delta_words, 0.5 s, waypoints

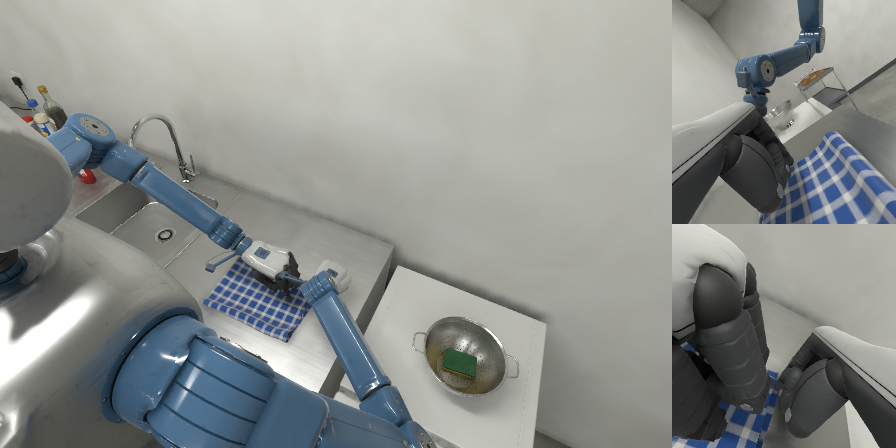R -20 1071 717, -18 98 13, 45 -4 89, 0, tips 30 62 114, 25 67 176, 9 62 106, -14 57 94, -31 55 85. L -121 1019 662, 41 89 -21, -79 46 39, 0, tips 30 -62 114, 24 -68 177, 9 -62 105, -15 -58 94, -31 -55 85. Camera 1149, 2 72 69, 100 -3 0

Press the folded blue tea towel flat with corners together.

R down 2 tipright 1t500501500i498511503m500500501r500500500l500500500 L down 10 near 65 tipaway 0 open 1t500500500i500500500m500500500r500500500l500500500
